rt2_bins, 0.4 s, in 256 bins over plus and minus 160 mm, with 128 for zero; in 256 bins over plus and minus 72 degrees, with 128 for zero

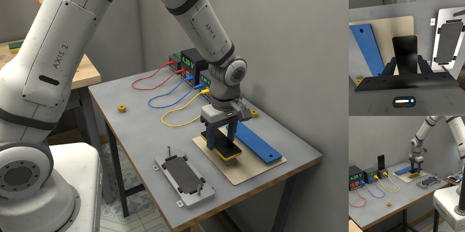R 501 175 68, 0 0 -100, -94 -33 0, 59. Camera 288 -419 598, 11 81 -58, 99 -15 -2

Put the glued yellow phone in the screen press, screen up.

0 68 98 136 128 128 128 133
